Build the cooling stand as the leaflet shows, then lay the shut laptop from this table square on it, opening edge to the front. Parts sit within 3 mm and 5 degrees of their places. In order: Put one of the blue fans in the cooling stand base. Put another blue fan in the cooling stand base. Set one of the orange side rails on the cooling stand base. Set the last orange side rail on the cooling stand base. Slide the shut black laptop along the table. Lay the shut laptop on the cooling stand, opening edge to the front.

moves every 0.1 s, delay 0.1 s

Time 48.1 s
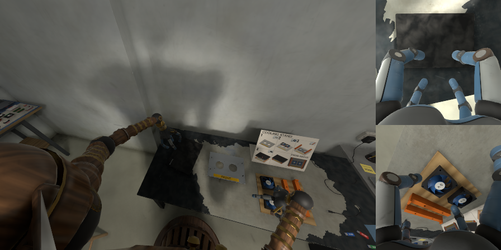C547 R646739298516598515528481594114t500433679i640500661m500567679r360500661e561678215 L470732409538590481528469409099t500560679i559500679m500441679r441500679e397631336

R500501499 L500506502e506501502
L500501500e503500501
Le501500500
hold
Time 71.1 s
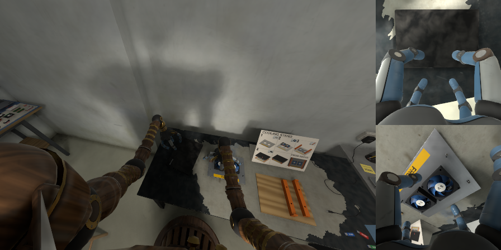C547 R570741372512599501522496597114t500432679i640500661m500567679r360500661e561673266 L470735410538591482528470409100t500560679i559500679m500441679r441500679e432659320

hold
R507499496t500501500i490500507m500499500r510500507
R516498493500501500500t500507500i463500518m500493500r537500518
R528497490502503500500t500512500i459500517m500488500r541500517
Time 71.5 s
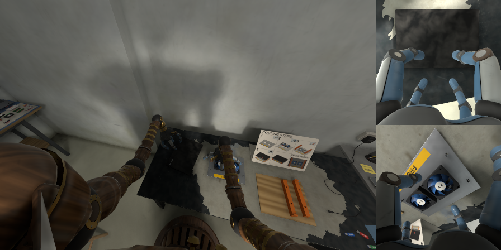C547 R570740371513599501522496597115t500433679i638500662m500567679r362500662e561673266 L470735410538591482528470409100t500560679i559500679m500441679r441500679e432659319

R538497487504506499500t500512500i469500510m500488500r531500510
R548496484508513499500t500512500i481500503m500487500r519500503
R555496481511521499500t500512500i486500501m500487500r514500501
R558496479513527501500t500513500i488500500m500487500r512500500
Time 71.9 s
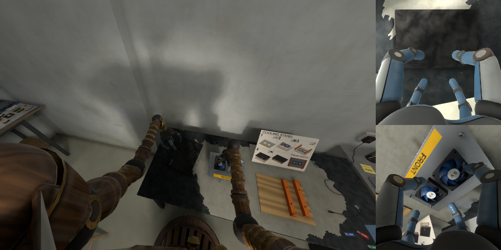C547 R589739365514599508537488592083t500449679i594500679m500552679r407500679e565676255 L470735410538591482528470409100t500560679i559500679m500441679r441500679e432659319

R559497479514532502500t500506500i489500500m500494500r511500500
R559497480515534503500t500505500i489500500m500494500r511500500
R558497480515533504500i488500500r512500500
R558498480515533505500i488500500r512500500
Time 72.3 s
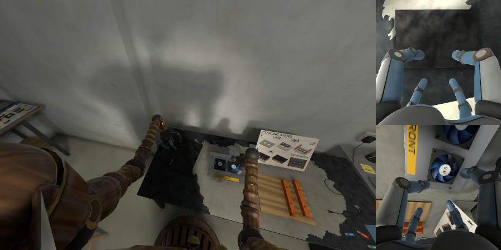C547 R611738359516597519571475566065t500458679i581500679m500542679r419500679e566678246 L470735410538591482528470409100t500560679i559500679m500441679r441500679e432659320

R558499480514533506500i488500500r512500500
R559499480512533508500i488500500r512500500
R560499480509533510500i488500500r512500500
R560499480507534511500i488500500r512500500
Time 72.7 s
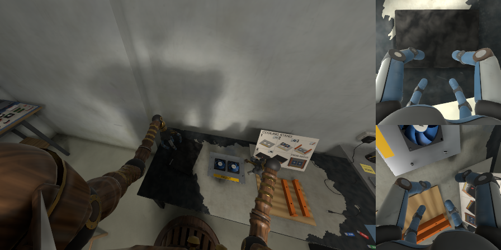C547 R640737349519594530597477511060t500460679i564500679m500540679r436500679e569678243 L470735411538591482528470409100t500560679i559500679m500441679r441500679e432659320

R560499481506534513500i488500500r512500500
R560500480505533514500i488500500r512500500
R560500480504533514500i488500500r513500500
R560500480503533513500r508500500
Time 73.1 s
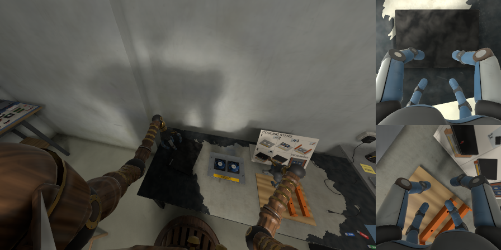C547 R667737341514595529592499460060t500460679i550500679m500540679r450500679e578675255 L470735411538591482528470409100t500560679i559500679m500441679r441500679e431659320

R560500481503532513500t500505498i495500498m500493497r505500498
R558501481502528511500t500500499i498500500m500500499r502500500
R556501482500522509500t500500499i498500500m500500499r502500500
R549501484500514506500t500503499i493500498m500496498r507500498
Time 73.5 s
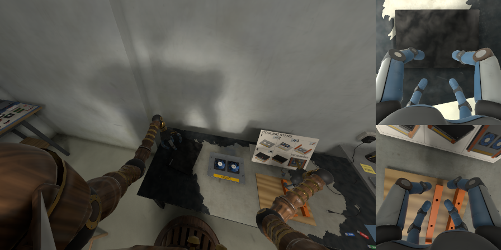C547 R689738334509596528567515427053t500463678i543500678m500536678r457500678e590669266 L469735410538591482528470409100t500560679i559500679m500441679r441500679e431659320

R540500487500508503500t500508498i487500496m500489496r513500496
R527500490t500509497i487500495m500487495r513500495
R516499494499501499500t500495502i503500502m500507503r497500502
R506499496r492500504
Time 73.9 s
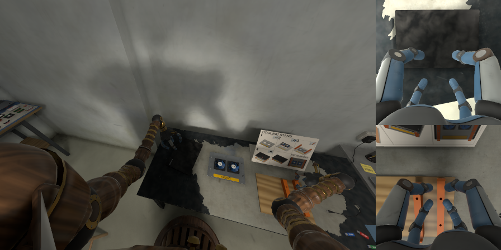C547 R707739328505596527554520418040t500469676i532500675m500528674r468500675e605660273 L469735410538591482528470409100t500560679i559500679m500441679r441500679e431659319

hold
hold
Rt500499500
hold
